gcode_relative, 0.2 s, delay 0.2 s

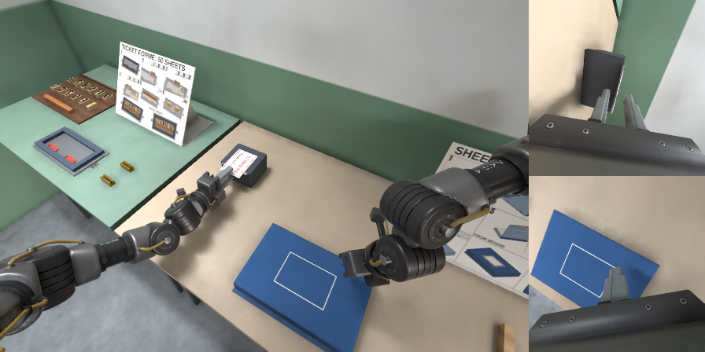R 376 -198 929, 31 15 -94, 17 -98 -9, 0. L 688 113 897, 86 -50 -12, 10 -6 99, 26. Base. Head 0 48. Camera 129 0 1512, 67 0 -74, 0 -100 0

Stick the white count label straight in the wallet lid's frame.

T2 G91 G1 X0.3 Y0.3 Z3.9 A0.2 B0.1 C0.0 S0.1
